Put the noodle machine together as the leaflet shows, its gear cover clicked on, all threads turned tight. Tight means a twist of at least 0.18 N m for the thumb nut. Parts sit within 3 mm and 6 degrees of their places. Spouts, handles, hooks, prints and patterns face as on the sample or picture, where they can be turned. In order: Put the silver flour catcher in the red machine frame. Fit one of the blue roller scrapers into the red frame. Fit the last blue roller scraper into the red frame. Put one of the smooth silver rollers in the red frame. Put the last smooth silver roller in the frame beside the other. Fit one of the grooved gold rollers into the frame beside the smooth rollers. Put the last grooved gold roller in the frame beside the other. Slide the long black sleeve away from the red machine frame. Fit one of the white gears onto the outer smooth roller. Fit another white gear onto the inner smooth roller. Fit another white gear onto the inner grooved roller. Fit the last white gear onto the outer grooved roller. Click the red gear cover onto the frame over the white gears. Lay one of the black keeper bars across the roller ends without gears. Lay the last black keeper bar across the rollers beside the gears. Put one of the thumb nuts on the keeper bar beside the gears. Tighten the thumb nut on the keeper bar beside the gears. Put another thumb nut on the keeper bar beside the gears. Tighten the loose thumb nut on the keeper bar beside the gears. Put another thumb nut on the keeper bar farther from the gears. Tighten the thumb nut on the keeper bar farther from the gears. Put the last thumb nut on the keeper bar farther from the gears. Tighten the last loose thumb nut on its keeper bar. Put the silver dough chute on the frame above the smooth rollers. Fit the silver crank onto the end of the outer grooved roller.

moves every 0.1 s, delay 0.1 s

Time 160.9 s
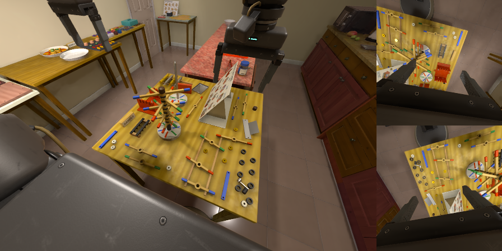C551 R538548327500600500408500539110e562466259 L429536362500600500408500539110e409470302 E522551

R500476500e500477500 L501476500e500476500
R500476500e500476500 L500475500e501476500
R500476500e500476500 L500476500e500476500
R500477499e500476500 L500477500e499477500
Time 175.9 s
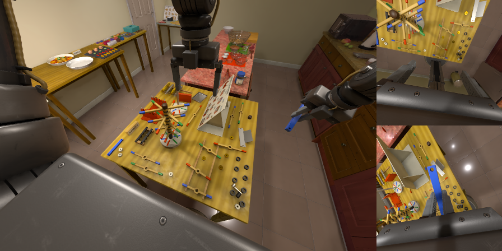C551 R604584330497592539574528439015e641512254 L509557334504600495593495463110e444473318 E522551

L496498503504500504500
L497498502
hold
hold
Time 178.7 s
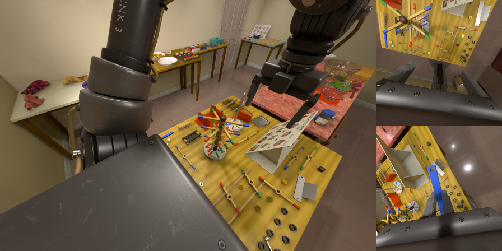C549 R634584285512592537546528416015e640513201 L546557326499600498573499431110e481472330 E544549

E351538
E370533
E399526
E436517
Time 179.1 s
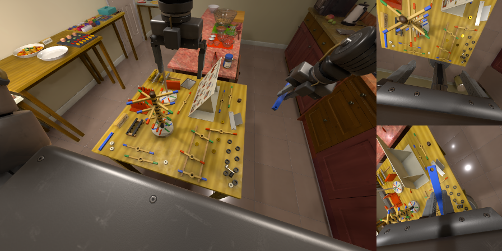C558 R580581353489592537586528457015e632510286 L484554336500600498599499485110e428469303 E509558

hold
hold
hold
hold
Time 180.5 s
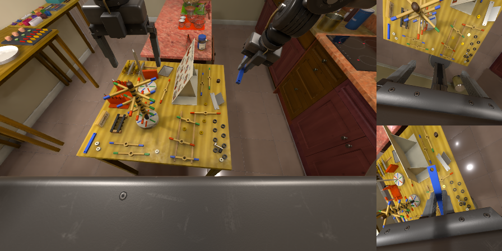C560 R559581364482592535592528471015e621510307 L468553332500600498600500501110e417468290 E500560

R500499499 B452497576
B451496580
B449496580
B451496578
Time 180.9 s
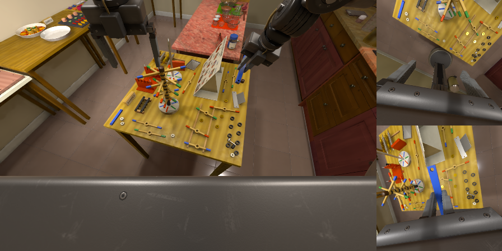C560 R559581364483592535592528471015e619509308 L467553332501600498600499501110e416469285 E500560

B453497572
B457497567
B462498560
R503501501500500501500 B469498551
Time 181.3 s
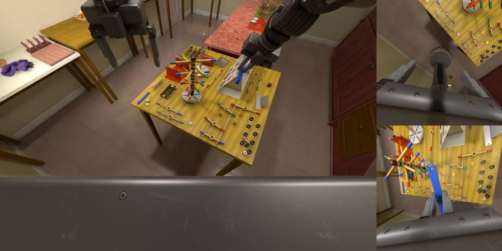C560 R559580365483592535592528472015e622510308 L468553332501600499600499501110e418469291 E500560

B475499539
B483499526
R502501502 L502501503 B492499512
R503501502 L503500503 B500499506
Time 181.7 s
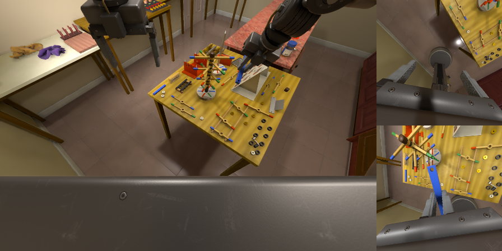C560 R559580365482592535592528472015e622510308 L468553332501600499600499501110e418469291 E500560

B508499509
B515500519
B522500529
R496501503 B527500538
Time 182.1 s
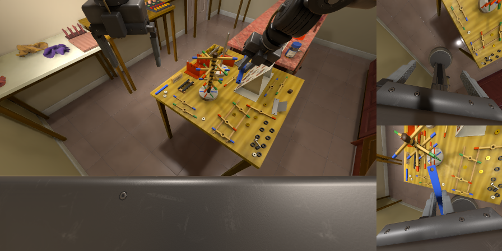C560 R559581365482592535591529472015e622510308 L468553332500600499600500501110e417469292 E500560

L495502502 B534501545
L497501501 B540502554
R498500501 B547502561
B551503566
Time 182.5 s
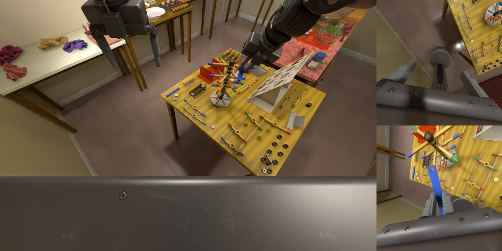C560 R559581365482592535591529472015e620510313 L468553332501600499600499501110e416469292 E500560

L499501502 B556504572
R498501503 B560504577
B564505580
B567506584
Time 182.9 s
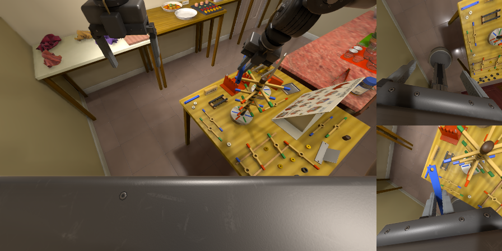C560 R559581365482592535591529472015e619510315 L467553332501600499600499501110e415469292 E500560

R497500500 B568506587
L497500500 B570506586
B571506587
B570506586
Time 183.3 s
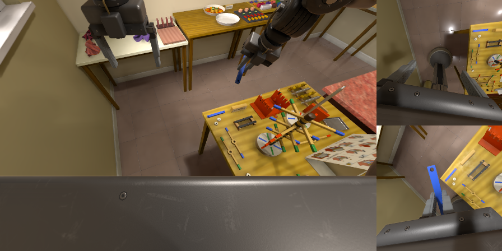C560 R558581364482592535591529472015e618510315 L467553332501600498600499501110e415469291 E500560

B570506586
B569506584
B567506581
B564506577
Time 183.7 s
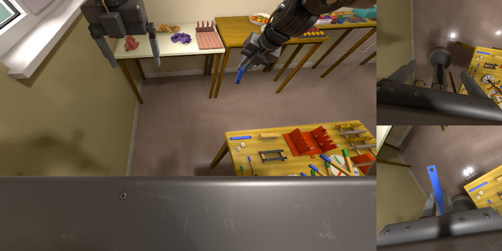C560 R558581364482592535591529472015e619510314 L467553332501600498600499501110e415469291 E500560

B561505573
B556505566
R500498497 L500499497 B551504561
B546504555
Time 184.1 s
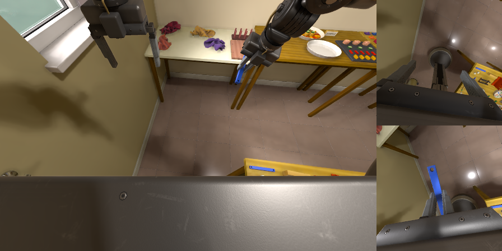C560 R559581364482592535591529471015e622510307 L467553332501600498600499501110e417468290 E500560

B541503548
R501499497 B535503541
L501499498 B529502532
B522502523
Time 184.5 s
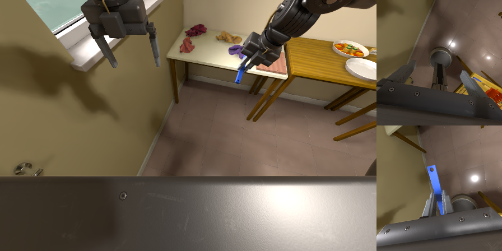C560 R559581364482592535592528471015e621510310 L468553332501600498600499501110e417469290 E500560

B515501515
R503498496 L502499497 B508501508
B503501502
B502501498
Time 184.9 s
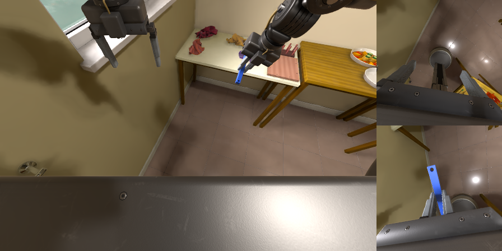C560 R559581364482592535592528471015e623510306 L468553332501600498600499501110e418469290 E500560

B505501494
B509501490
L499501503 B513501483
B516501477
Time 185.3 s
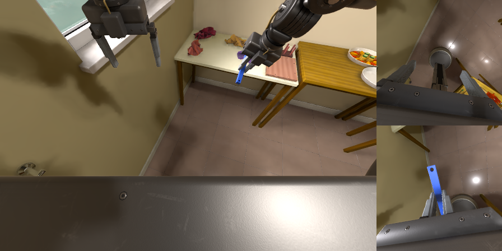C560 R559580364482592535591529472015e623510309 L468553332501600499600499501110e418469293 E500560

B519501471
B522500465
R502500498500501500500 L502499499 B526500459
B529499454
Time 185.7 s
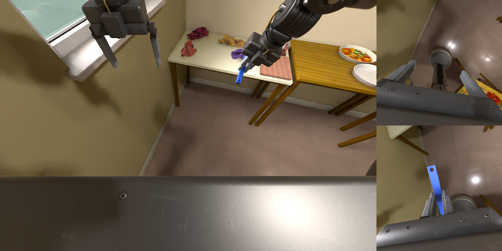C560 R559581364482592535592529471015e623510308 L468553332501600499600499501110e419469293 E500560

R501500501 B531499449
B534498445
B537498442
L502500500 B540497439
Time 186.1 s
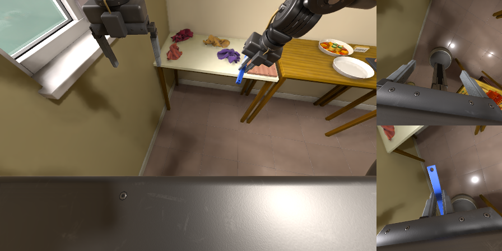C560 R560581364483592535591528471015e625510307 L468553332501600499600499501110e420469294 E500560

B543497436
B546496433
R501501501 B548496432
B550495431
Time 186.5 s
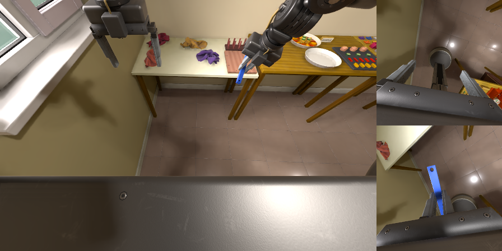C560 R560580364483592535591528471015e625510307 L468553332501600499600499501110e420469296 E500560

B553495429
B555495427
B557494426
B559494425
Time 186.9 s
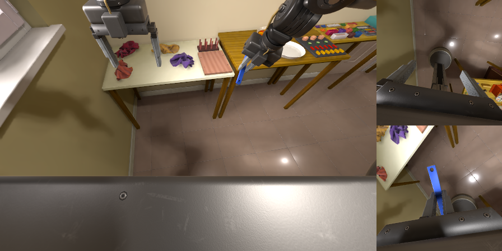C560 R560581364483592535591528471015e623510307 L468553332501600499600499501110e419469291 E500560

R502500500 B561494424
B562494425
L502500500 B564494422
B566494419
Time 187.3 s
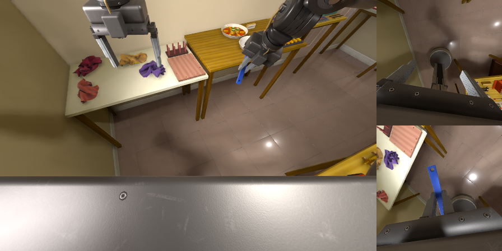C560 R560581364483592535591528471015e626510307 L468553332501600498600499501110e421469297 E500560

B567494418
B568493416
B569493415
R502500499 B570493413
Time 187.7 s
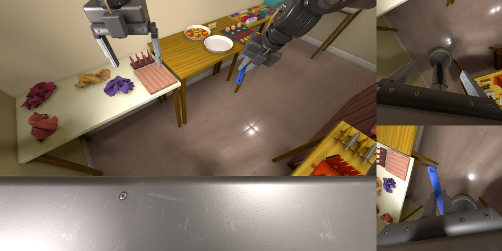C560 R560581364483592535591528471015e626510307 L469553332501600498600499501110e422469297 E500560

B571493414
B570493414
B571493413
B571493413
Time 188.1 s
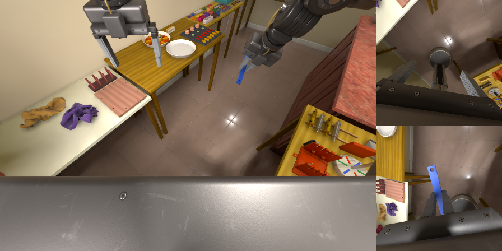C560 R560581364483592535591528471015e623510307 L469553332501600498600499501110e419469291 E500560

B572493413
B571493414
B572493414
B572494414
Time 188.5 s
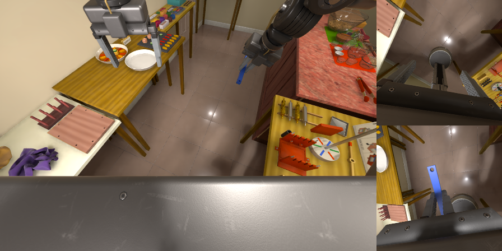C560 R560581364483592535591528471015e626510307 L469553332501600498600499501110e422469298 E500560

B570494417
B570494416
L501499498 B570494416
B569495418
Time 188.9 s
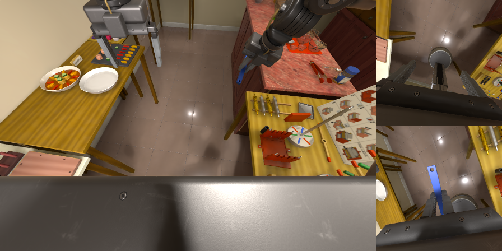C560 R560581364483592535591528471015e623510307 L469553332501600498600499501110e419469291 E500560

B567495420
B566495420
B566495420
B563495423
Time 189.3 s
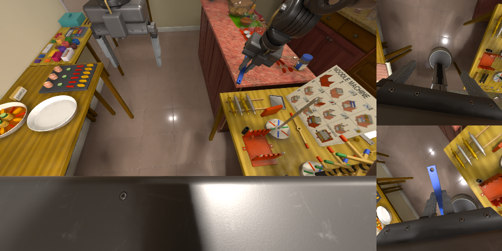C560 R560581364483592535591528471015e626510307 L468553332501600498600499501110e421469296 E500560

B562496424
B560496427
B559496430
B557496430
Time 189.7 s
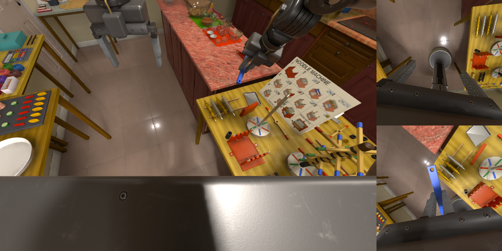C560 R560581364483592535591528471015e625510307 L468553332501600498600499501110e421469296 E500560

B555497434
B554497435
B551497438
B548497440
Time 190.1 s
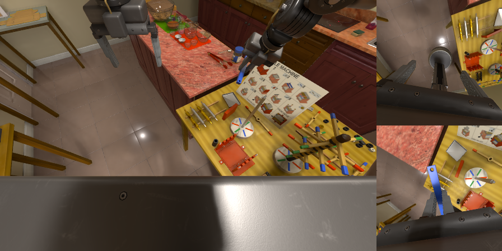C560 R560581364483592535591528471015e623510307 L468553332501600498600499501110e419469291 E500560

B546498444
R500499498 L500499498 B543498448
B541498450
B539498453
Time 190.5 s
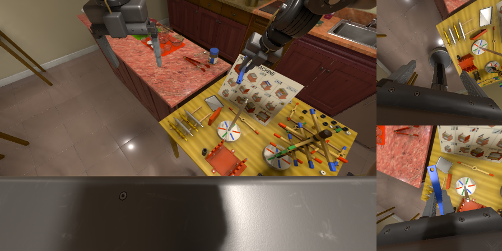C560 R560581364483592535591528471015e624510307 L468553332501600498600499501110e420469294 E500560

B536499458
R500500500 B533499461
B530499464
B527499467
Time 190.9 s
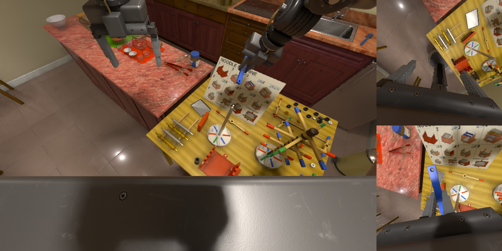C560 R560581364483592535591528471015e622510307 L468553332501600498600499501110e418469290 E500560

B523500472
B521500475
B518500478
B515500480
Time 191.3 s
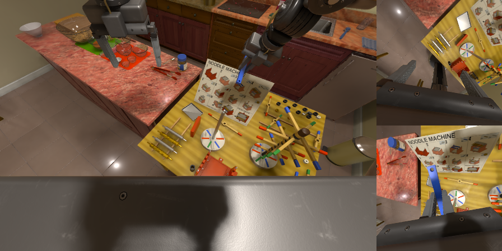C560 R559581364482592535591529471015e622510307 L468553332501600498600499501110e418469291 E500560

R499499500 B511500485
R499499499 L499500498 B508500488
B505500492
R499499498 B502500494
